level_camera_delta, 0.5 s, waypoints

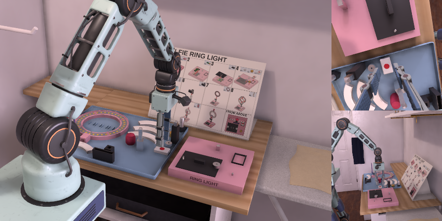R 26 690 1149, 0 100 0, -36 0 -93, 39. Base. Camera 754, 2 45 89, 100 -5 0

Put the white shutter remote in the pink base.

R500531499500500500500 B500500500
